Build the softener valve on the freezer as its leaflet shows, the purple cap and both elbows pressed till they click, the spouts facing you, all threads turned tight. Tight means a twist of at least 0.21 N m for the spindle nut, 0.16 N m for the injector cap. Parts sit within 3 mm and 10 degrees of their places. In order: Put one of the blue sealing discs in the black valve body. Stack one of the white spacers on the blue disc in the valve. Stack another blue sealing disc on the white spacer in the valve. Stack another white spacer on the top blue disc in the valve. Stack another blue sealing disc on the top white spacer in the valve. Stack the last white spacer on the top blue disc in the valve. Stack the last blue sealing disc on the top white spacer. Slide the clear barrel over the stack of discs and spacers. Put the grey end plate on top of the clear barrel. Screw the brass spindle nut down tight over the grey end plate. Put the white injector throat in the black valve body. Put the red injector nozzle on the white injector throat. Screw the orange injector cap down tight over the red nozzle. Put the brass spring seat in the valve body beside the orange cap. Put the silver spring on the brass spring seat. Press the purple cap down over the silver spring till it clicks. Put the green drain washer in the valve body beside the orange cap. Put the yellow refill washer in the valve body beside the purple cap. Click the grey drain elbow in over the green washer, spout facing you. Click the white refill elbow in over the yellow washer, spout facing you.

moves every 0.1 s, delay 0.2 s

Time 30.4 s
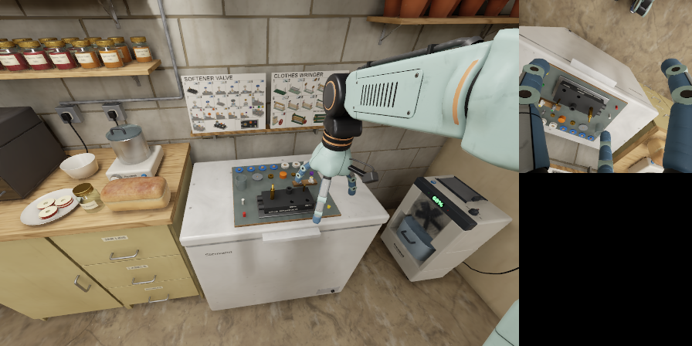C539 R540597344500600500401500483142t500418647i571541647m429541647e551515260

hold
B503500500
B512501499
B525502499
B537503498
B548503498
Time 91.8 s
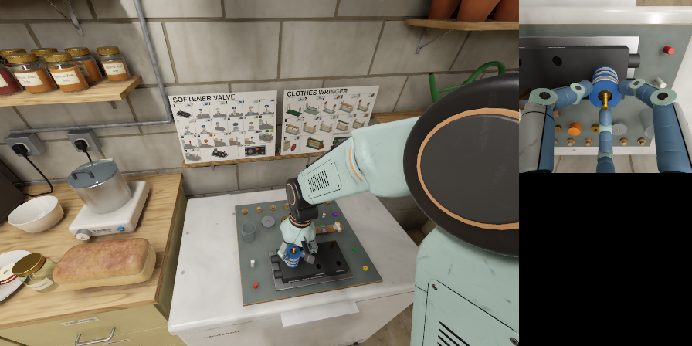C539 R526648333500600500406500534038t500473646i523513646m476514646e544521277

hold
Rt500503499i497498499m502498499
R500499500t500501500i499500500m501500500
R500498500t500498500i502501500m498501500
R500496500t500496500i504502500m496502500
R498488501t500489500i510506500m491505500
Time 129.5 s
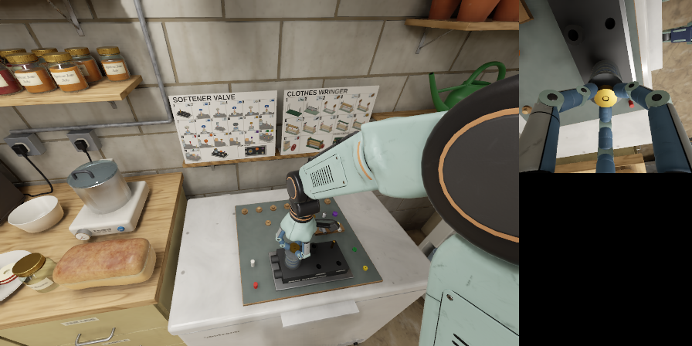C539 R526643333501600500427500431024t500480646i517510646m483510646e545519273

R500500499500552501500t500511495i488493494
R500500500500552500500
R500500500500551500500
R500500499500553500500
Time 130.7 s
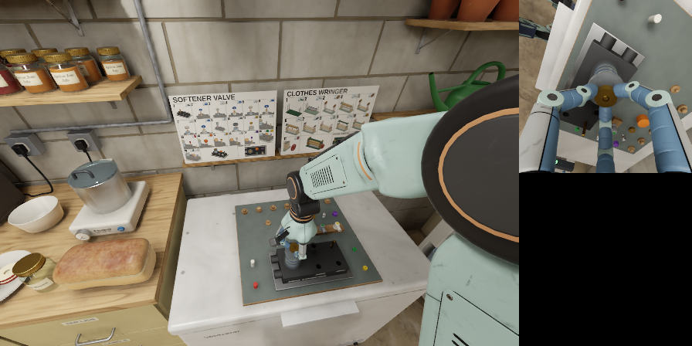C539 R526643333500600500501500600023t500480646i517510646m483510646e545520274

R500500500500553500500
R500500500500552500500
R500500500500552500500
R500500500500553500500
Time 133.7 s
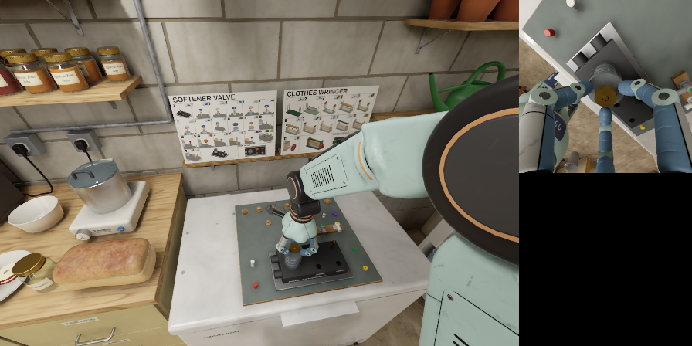C539 R526643333500600500574500567039t500473647i524514646m476514646e545519273

R500500500500447499500
R500500500500447500500
R500500500500448500500
R500500500500448500500
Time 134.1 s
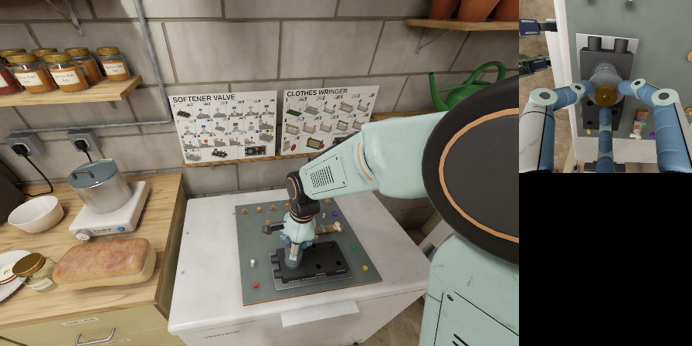C539 R526643333501600500506500600039t500473647i524514646m476514646e545519273

R500500500500448500500
R500500500500448500500
R500500500500447500500
R500500500500448499500
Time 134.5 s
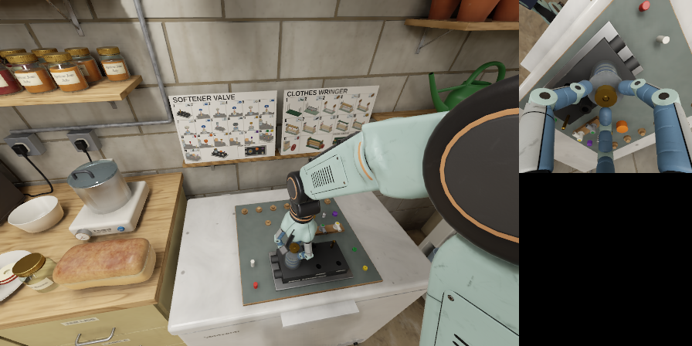C539 R526643333500600500435500576039t500473647i524514646m476514646e545519273

R500500500500449499500
R500500500500448500500
R500500500500447500500
R500500500500448500500
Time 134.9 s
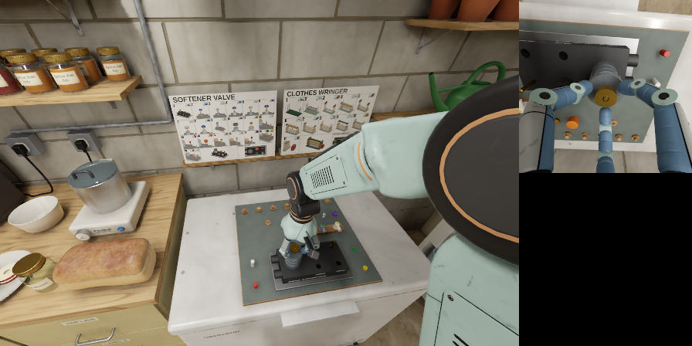C539 R526643333500600500400500508039t500473647i524514646m476514646e545519273

R500500500500448500500
R500500500500449500500
R500500500500448499500
R500500500500447499500
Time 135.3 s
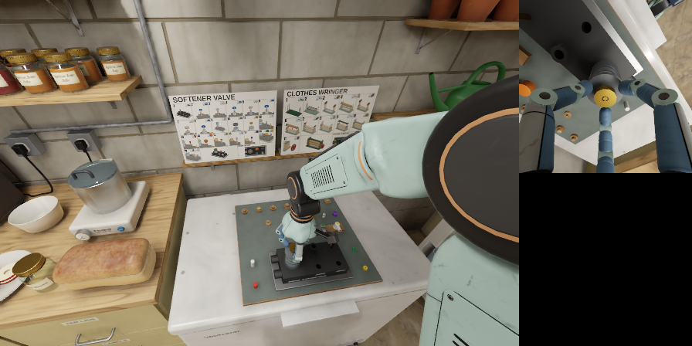C539 R526643333500600500423500436039t500473647i524514646m476514646e545519273

R500500500500448500500
R500500500500451500500
R500500500500470500500
hold
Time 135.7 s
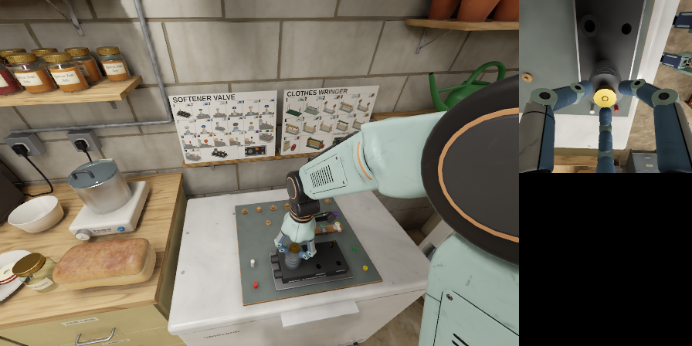C539 R526643333500600500489500401039t500473647i524514646m476514646e545520274

hold
R500500500500500500500
hold
Rt500505500i496498500m504498500
hold
Rt500505500i496498500m504498500
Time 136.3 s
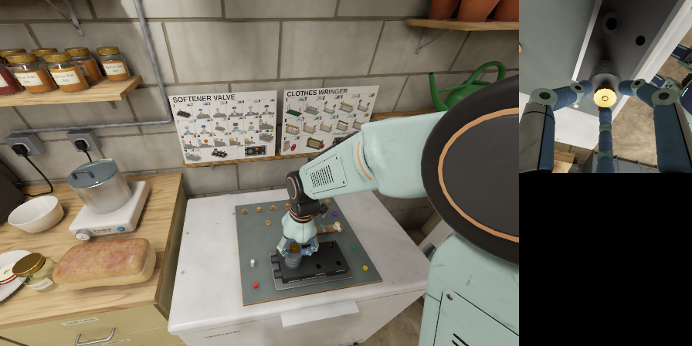C539 R526643333500600500508500400039t500473647i523514646m476514646e545520274

Rt500505500i496498500m504497500
Rt500505500i496498500m504497500
Rt500501500i496498500m504497500
Rt500503499i498498499m503499499
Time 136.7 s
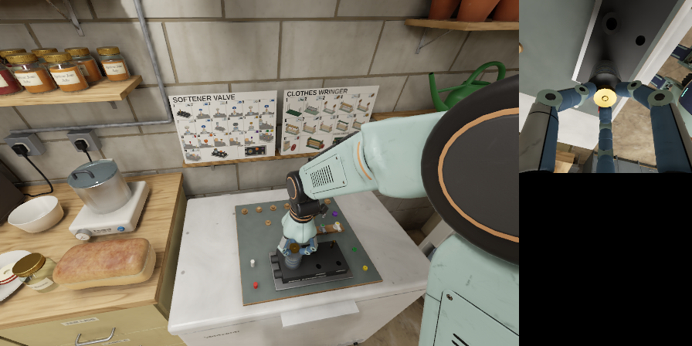C539 R526643333500600500508500400027t500479647i519511646m481511647e545520274

R500501500t500507497i493495496m508496496
Rt500512495i488493494m512493493
Rt500512494i487492493m513492493
R500500500500504500500
R500500500500522500500t500511495
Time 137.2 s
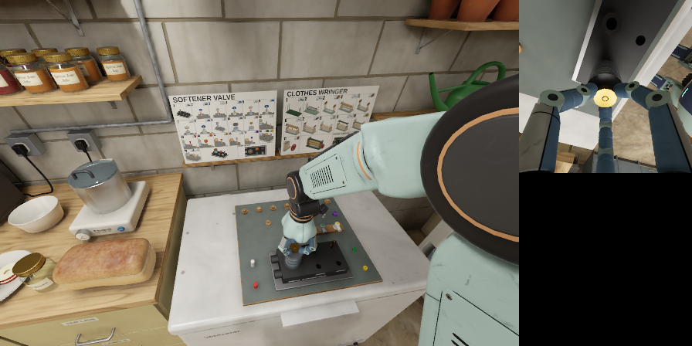C539 R526643333500600500507500400024t500481647i517511646m483510646e545520274

R500500500500541500500
R500500500500549500500
R500500500500552500500
R500500500500552500500
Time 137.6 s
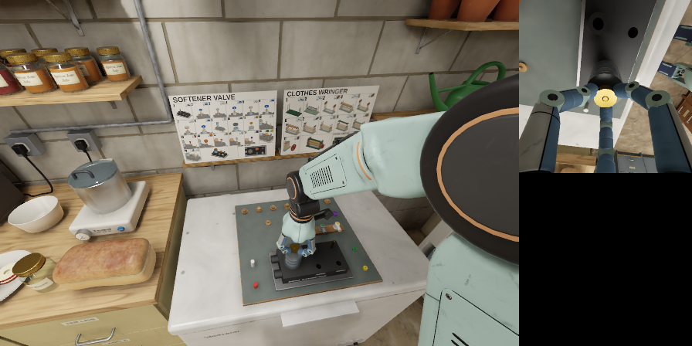C539 R526643333500600500467500406023t500481646i517510646m484511646e545520274

R500500500500552500500
R500500500500553500500m511490494
R500500500500552500500
R500500500500551500500
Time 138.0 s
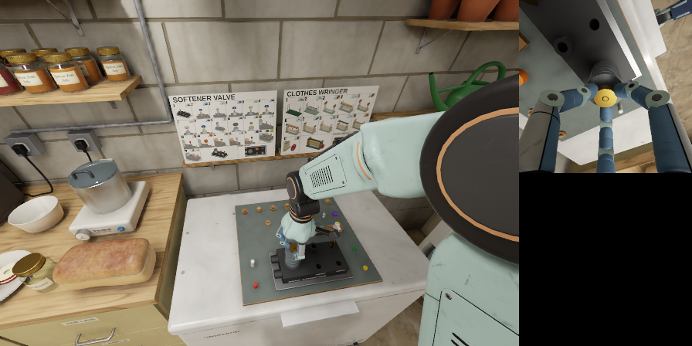C539 R526643333500600500410500456023t500481646i517510646m484511646e545520274

R500500500500551500500
R500500500500553500500
R500500500500553500500
R500500500500551500500
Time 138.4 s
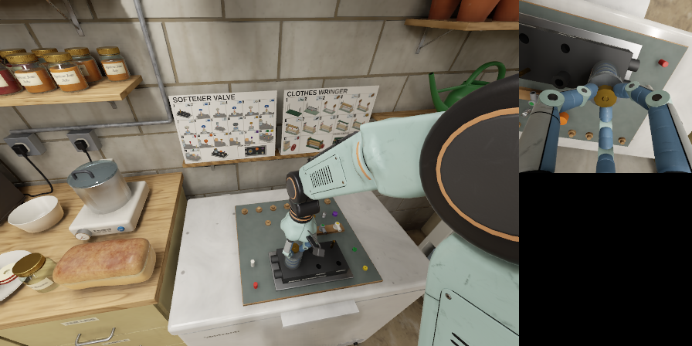C539 R526643333500600500405501531023t500481646i517510646m483510646e545520274

R500500500500552500500
R500500500500553500500
R500500500500552500500
R500500500501552500500
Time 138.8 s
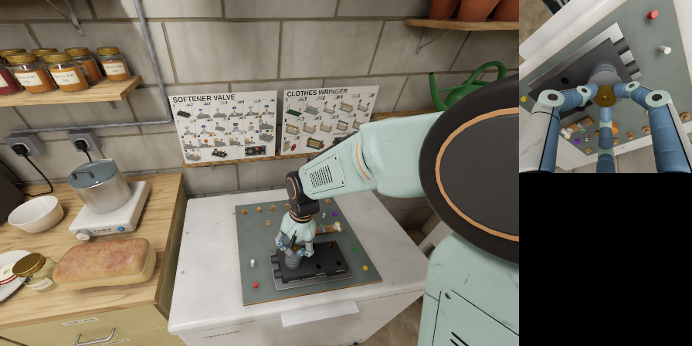C539 R526643334501600499454501589023t500481646i517510646m483510646e545520274

R500500500501551500500
R500500500500552501500
R500500500500552501500
R500500500500552500500
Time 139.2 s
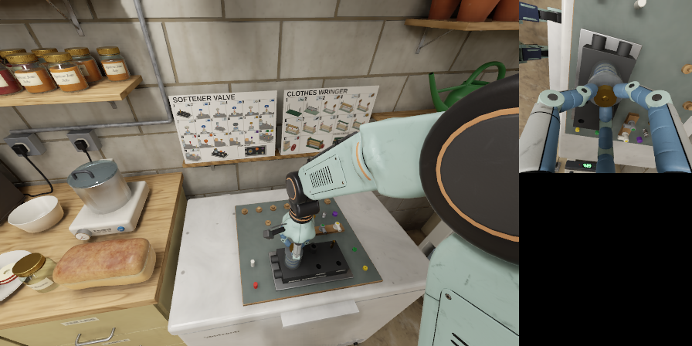C539 R526643334501600500529500596023t500481646i517510646m483510646e545520274

R500500500500552500500
R500500500500552500500
R500500500500552500500
R500500500500552500500m511489493
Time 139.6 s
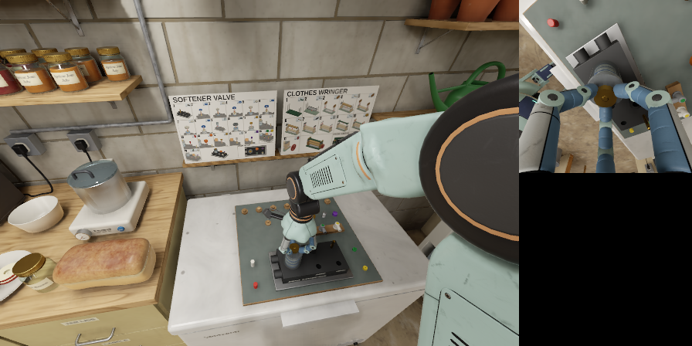C539 R526643334500600500588500547023t500481646i517510646m483510646e545520274

R500500500500553500500
R500500500500551500500
R500500500500552500500
R500500500500553500500
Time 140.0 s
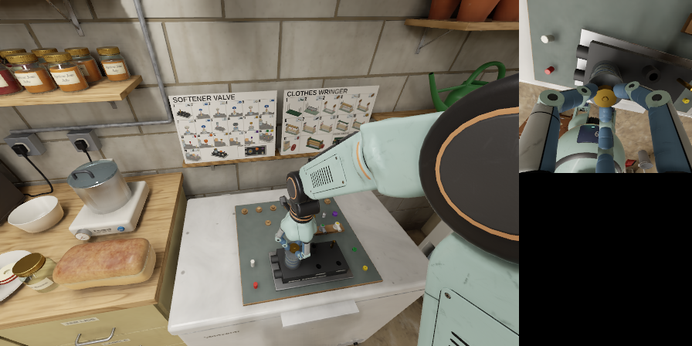C539 R526643334500600499596500472023t500481646i517510646m483510646e545520274

R500500500500549500500
R500500500500531500500
hold
hold
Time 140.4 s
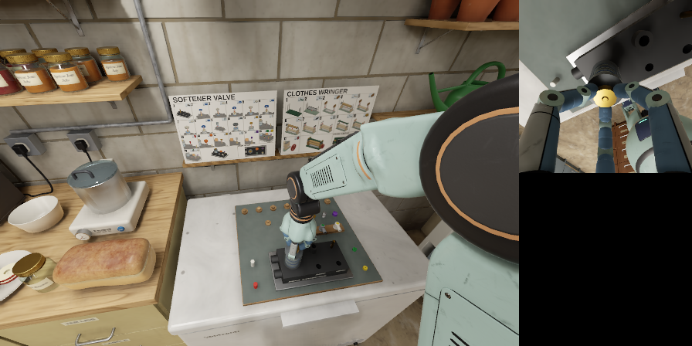C539 R526643333500600499554500416023t500481646i517510646m483510646e545520274

hold
Rt500506498i494496497m506495497
R500499500500496500500t500501500i500499500m501500500
R500499500500478500500t500498500i502501500m498501500
R500500500500459500500t500496500i503502500m497502500
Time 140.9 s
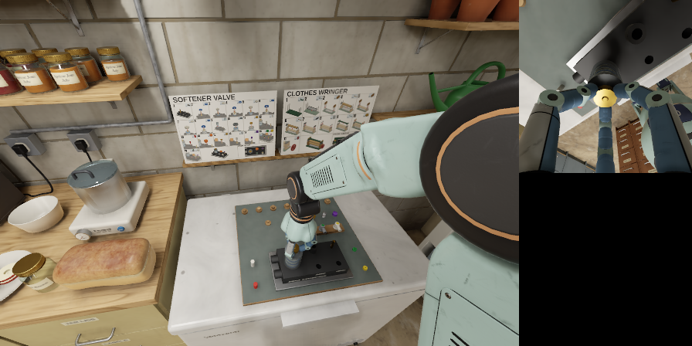C539 R526643333500600499551500414024t500480647i517511646m483510646e545520274

R500500500500450500500t500493500i506503500m495503500
R500500500500448500500t500493499i505502500m495503500
R500500500500448500500t500497499
R500500500500449500500
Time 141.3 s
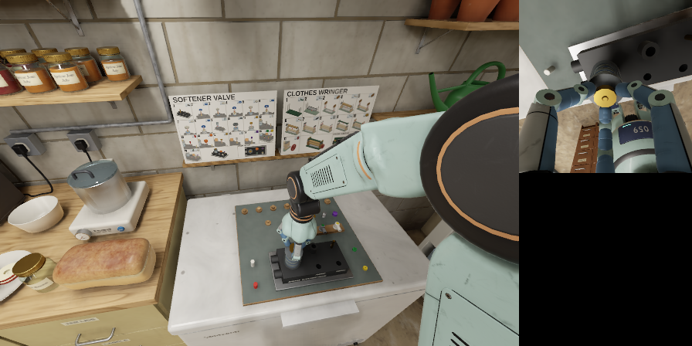C539 R526643333500600499591500458035t500474647i521513646m478512647e545520274

R500500500500449500500t500501500
R500500500500449500500
R500500500500448500500
R500500500500447500500
